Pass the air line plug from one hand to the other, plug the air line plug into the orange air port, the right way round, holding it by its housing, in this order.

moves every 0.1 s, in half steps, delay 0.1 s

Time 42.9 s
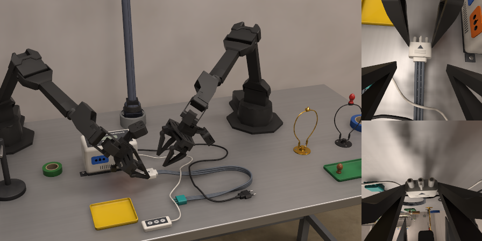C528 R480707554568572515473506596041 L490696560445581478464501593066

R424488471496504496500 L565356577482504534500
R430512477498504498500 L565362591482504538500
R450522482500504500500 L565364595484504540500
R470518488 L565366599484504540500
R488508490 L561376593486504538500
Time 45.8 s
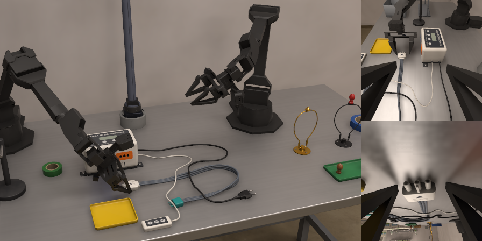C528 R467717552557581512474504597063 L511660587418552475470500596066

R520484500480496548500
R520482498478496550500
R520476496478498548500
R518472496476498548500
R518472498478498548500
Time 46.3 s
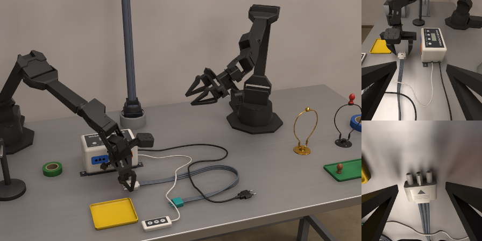C528 R469715552528596503472505596063 L511660587418552475470500596066

R520472500478498546500
R516474502482500538500
R512476500488500524500
R508480500492500512500
hold
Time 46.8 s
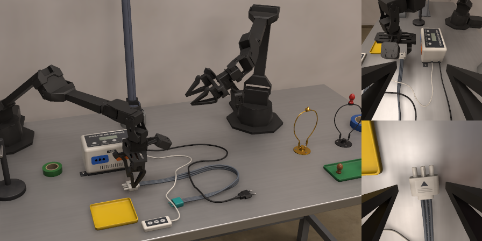C528 R471713553498600492469507595063 L511660587418552475470500596066

hold
hold
R510466498498498490494
R512454498498496484500
R514460500500492480500
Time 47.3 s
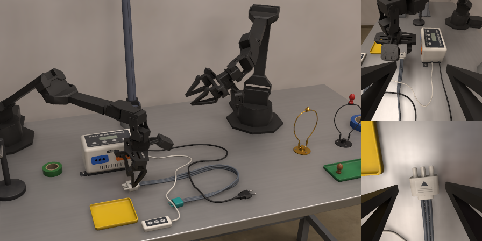C528 R471713553496599491469507595059 L511660587418552475470500596066

R512460498500492480500
R512454496498492480500
R512454496
hold
hold
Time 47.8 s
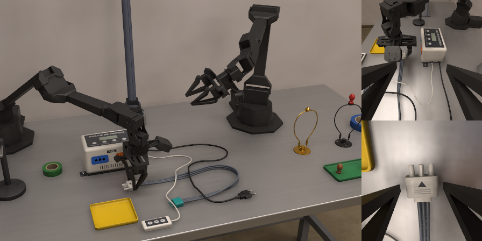C528 R472717554501600494465506593057 L511660587418552475470500596066

R510442494496500488460
R510442494496500488460
R510440492496500488460
R510440492494500488460
R510440492494500488490
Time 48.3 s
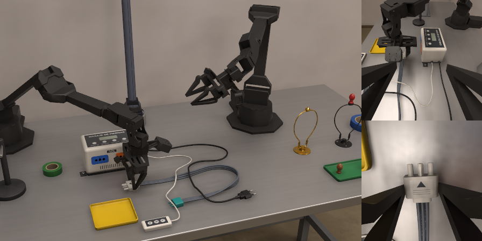C528 R472717554502600494465506593041 L511660587418552475470500596066

R510440492494500488490
R510440492494500490490
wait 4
R512430492494506488500
R512418496496514488500
R510404500496524488500
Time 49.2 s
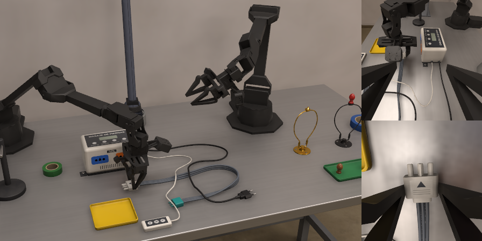C528 R472717554501600495465506593041 L511660588418552475470500596066

R510390504498534486500
R510382508498542484500
R508378508498548484500
R502390510498550486500
R498404510500552488500
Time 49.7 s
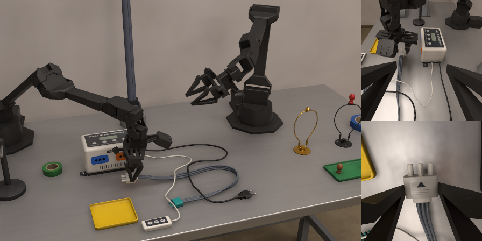C528 R471710556501600496487504599041 L511660588418552475470500596066

R500416510500552486500
R500428510500552484500
R500434510500552484500
R502434510498554484500
R502434512500554486500 L500478504
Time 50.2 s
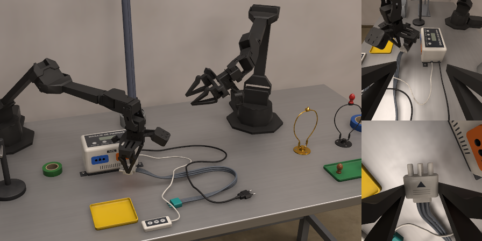C528 R470705558502600498523501597041 L511660588418552475470500596066

R500436512500554486500
R500438512500552486500
R500440512500552486500
R500440512500552486500
R500440512500554486500
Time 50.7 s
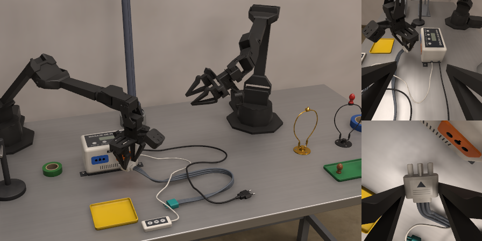C528 R469704560503600500556499583041 L511660588418552475470500596066

R500442510500554484500
R502444510498554484500
R502446508498552484500
R502448508500552484500
R500448510500548486500
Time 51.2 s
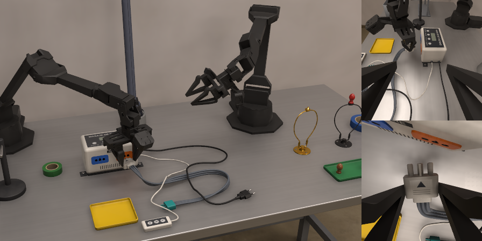C528 R468703563505600500580496560041 L511660588418552475470500596066

R500450512500544486500
R498450514500532490500
R496450516500522492500
R498450512498512494500
R500450508
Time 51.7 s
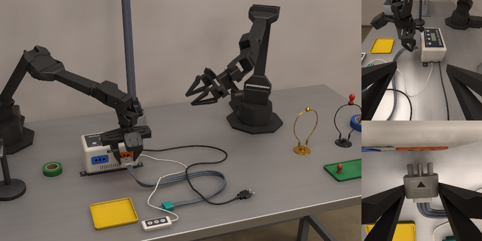C528 R467704565506600501594493533041 L511660588418552475470500596066

hold
hold
hold
hold
R502458502498502494500
R502468506498502496500
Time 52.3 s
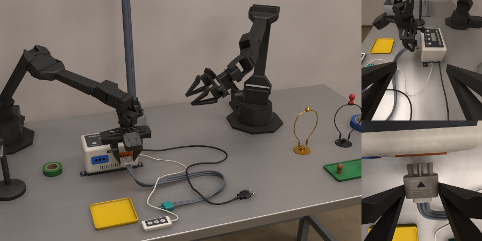C528 R466704566505600502595494531041 L511660588418552475470500596066

R502470508498504496500
R504470510
hold
R504468502498502494500
R504466500
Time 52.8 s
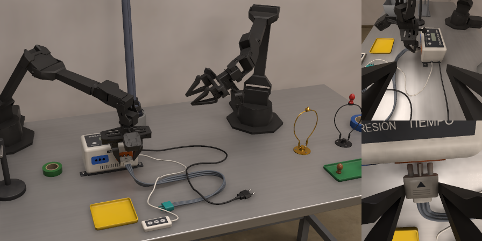C528 R466705568504600503596495529041 L511660588418552475470500596066

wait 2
R504466500498502494500
R504466502
R504466502500502494500
R506466504
R506466506
R506466508498500496500
R504466512500500496500
